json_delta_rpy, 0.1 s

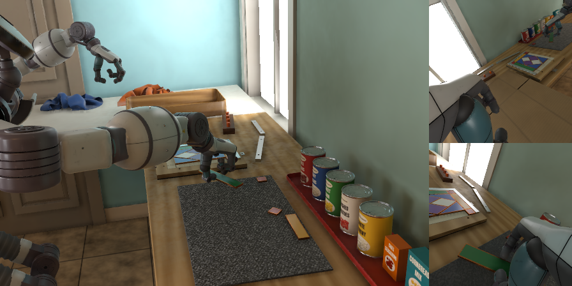R 751 -293 57, 1 18 -98, 93 37 8, 12, tips 24 35 134, 26 78 136, 9 56 79. L 480 441 222, -7 -16 -98, -91 41 0, 19, tips 25 -31 133, 25 -86 135, 9 -54 93. Camera 448 -1509 641, 22 91 -35, 97 -26 -6

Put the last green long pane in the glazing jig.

{"right": {"position": {"x": -1.2, "y": 23.0, "z": 0.6}, "rotation": {"roll": 0.0, "pitch": -0.1, "yaw": 6.3}, "grip": 0.00}, "left": {"position": {"x": -0.1, "y": -0.1, "z": 0.0}}}
